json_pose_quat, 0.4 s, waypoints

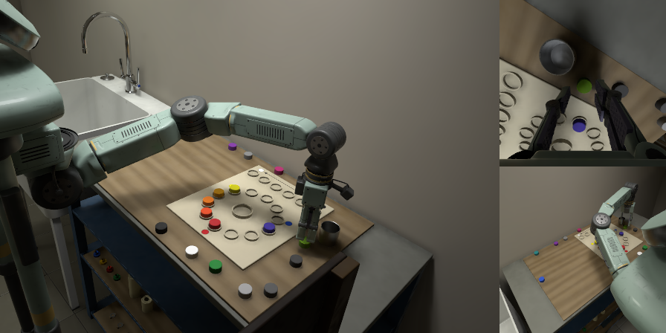R 649 -452 62, 0 0 -100, -86 -50 1, 42. Base. Camera -28 -851 678, 64 58 -51, 71 -70 9
{"arm": {"position": [0.649, -0.452, 0.062], "rotation": [0.002, 0.867, -0.499, -0.001], "gripper": 0.042}, "base": [0.000, 0.000, 0.000]}

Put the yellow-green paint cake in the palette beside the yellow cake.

{"arm": {"position": [0.646, -0.452, 0.040], "rotation": [0.002, 0.869, -0.495, 0.000]}}
